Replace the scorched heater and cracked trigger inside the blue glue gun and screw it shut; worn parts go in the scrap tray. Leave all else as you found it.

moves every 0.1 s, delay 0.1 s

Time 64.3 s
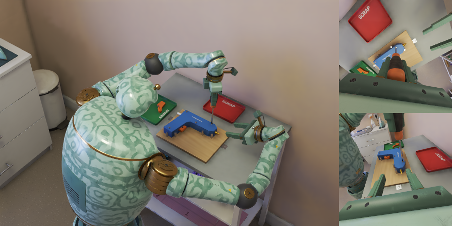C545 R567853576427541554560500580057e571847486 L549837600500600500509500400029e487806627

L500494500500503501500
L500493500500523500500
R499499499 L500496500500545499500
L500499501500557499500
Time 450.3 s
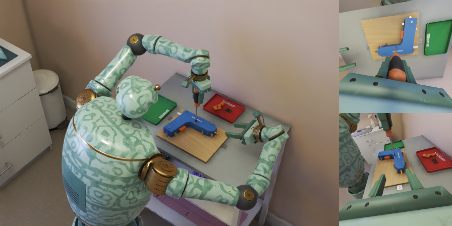C545 R567852575427541555560500580056e570848485 L534837602500600500465500594030e470787636

L500504498499562500500
L499504498500562499500
L499504498500561499500
L499504498499561500500
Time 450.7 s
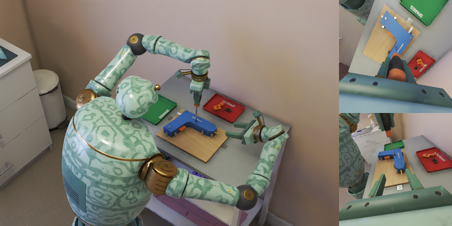C545 R567852575427541555560500580056e570848485 L534837601500600500549499587030e469786635

L499504498499561500500
L498504498500561500500
L498504499500561500500
L498504499499561500500
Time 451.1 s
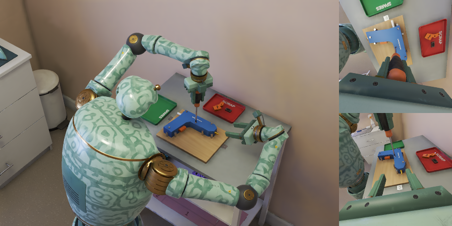C545 R567852575427541555560500580056e570848485 L533837601500600501598500520030e469785635

L498504500499561500500
L498504500499562500500
L498504500499562500500
L498504501499561500500
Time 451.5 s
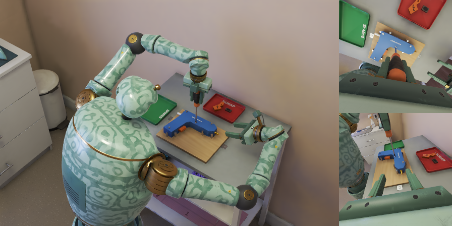C545 R567852575427541555560500580056e570848485 L532837601500600501578500438030e468785635

L498504501499557500500
L499504501499537500500
L499504500500515500500
hold
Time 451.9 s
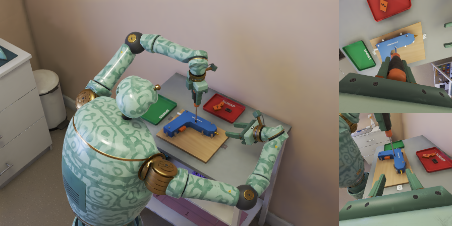C545 R567852575427541555560500580056e570848485 L532837601501600500536500407030e468785636

hold
L500498500499501501500
L500494500499497501500
L500493499500477500500
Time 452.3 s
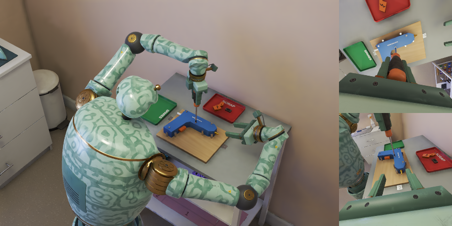C545 R567853576427541555560500580056e570848485 L532836602500600500537500407030e468784635

L500496498500455500500
L501499498500443500500
L501500498500440500500
L501499499500440500500
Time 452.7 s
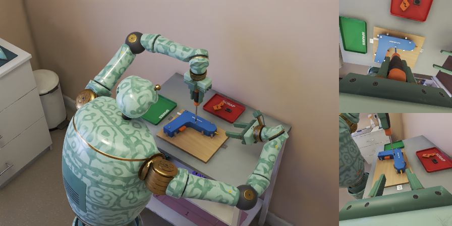C545 R567853575427541555560500580056e570848485 L533835601500600500590500456030e468784635

L501499499500440500500
L502499500500440500500
L502499500500440500500
L501499501500440500500
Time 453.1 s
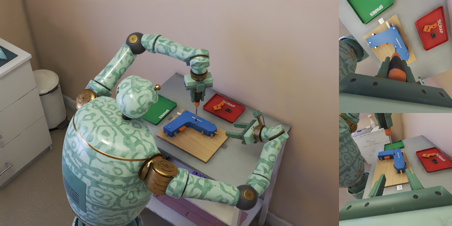C545 R567852575427541555560500580056e570848485 L533835601500600500592500540030e469785635

L501499501500440500500
L501499501500441501500
L500500501500441501500
L499500502501440500500
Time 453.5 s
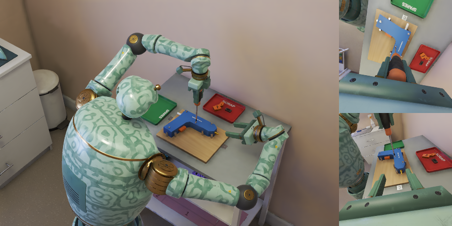C545 R567852575427541555560500580056e570848485 L534835601500600500529500596030e469785635

L499499502501440500500
L499499502500440500500
L498499502500440501500
L498500501500440501500
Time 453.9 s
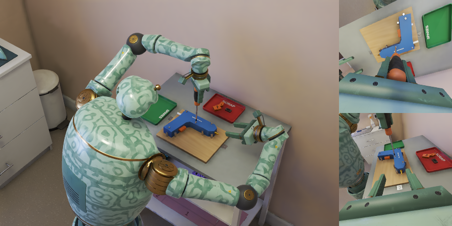C545 R567853575427541555560500580056e570848485 L534835603500600500446500584030e469786635

L498499501500440500500
L497499500500440500500
L497499500500440500500
L497501500500440501500
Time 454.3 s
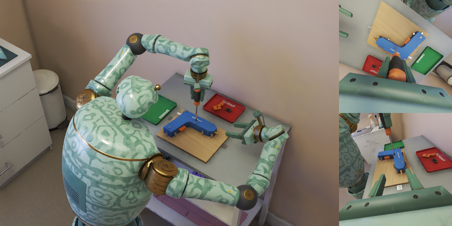C545 R567852575427541555560500580056e570848485 L533835603500600500401500513030e469787637

L497503500500444501500
L498505499500464501500
L499507499500490500500
L500505499500522500500
